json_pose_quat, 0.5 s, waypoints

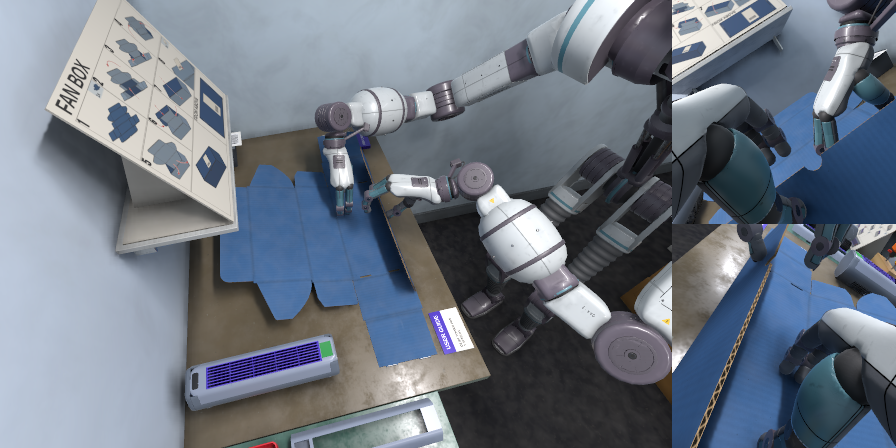R 588 -431 23, 0 0 -100, 46 89 0, 72, tips 23 11 153, 30 104 154, 6 104 154. L 563 -281 113, 44 -29 -85, -71 46 -53, 51, tips 22 -22 153, 30 -94 155, 6 -94 154. Base. Camera 967 204 846, -29 -54 -79, -86 51 -3
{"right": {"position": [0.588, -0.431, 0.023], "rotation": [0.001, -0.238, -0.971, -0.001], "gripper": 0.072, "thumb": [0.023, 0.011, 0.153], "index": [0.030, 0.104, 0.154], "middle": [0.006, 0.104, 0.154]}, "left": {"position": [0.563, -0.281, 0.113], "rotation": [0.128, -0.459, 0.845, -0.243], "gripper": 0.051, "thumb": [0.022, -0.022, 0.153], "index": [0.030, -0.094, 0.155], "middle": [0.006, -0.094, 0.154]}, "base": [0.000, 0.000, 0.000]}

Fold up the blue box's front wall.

{"right": {"position": [0.588, -0.433, 0.012], "rotation": [0.001, -0.238, -0.971, 0.002], "thumb": [0.020, 0.012, 0.153], "index": [0.029, 0.104, 0.155], "middle": [0.006, 0.105, 0.155]}, "left": {"position": [0.607, -0.295, 0.083], "rotation": [0.129, -0.458, 0.845, -0.245], "gripper": 0.034, "thumb": [0.021, -0.030, 0.152], "index": [0.030, -0.093, 0.155]}}
